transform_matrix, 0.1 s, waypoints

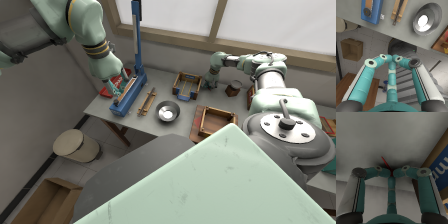R 481 -619 7, 8 -10 -99, 92 39 4, 8, tips 0 -12 132, 10 6 132, -11 5 133. L 450 -39 304, 0 0 -100, 0 -100 0, 0, tips 0 8 146, 6 -4 147, -7 -4 147. Base. Camera 87 -39 634, 47 -28 -84, -51 -86 0
right matrix: -0.386 0.919 0.082 0.481 0.914 0.393 -0.099 -0.619 -0.123 0.037 -0.992 0.007; gripper: 0.008; thumb: 0.000 -0.012 0.132; index: 0.010 0.006 0.132; middle: -0.011 0.005 0.133
left matrix: 1.000 0.002 -0.002 0.450 0.002 -1.000 0.001 -0.039 -0.002 -0.001 -1.000 0.304; gripper: 0.000; thumb: 0.000 0.008 0.146; index: 0.006 -0.004 0.147; middle: -0.007 -0.004 0.147
base: 0.000 0.000 0.000

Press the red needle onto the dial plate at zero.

right matrix: -0.386 0.919 0.082 0.482 0.914 0.393 -0.099 -0.619 -0.123 0.037 -0.992 0.007; gripper: 0.000; thumb: 0.000 -0.010 0.131; index: 0.007 0.004 0.130; middle: -0.007 0.004 0.130
left thumb: 0.000 0.005 0.145; index: 0.001 -0.001 0.144; middle: -0.002 -0.001 0.144
base: 0.000 0.000 0.001
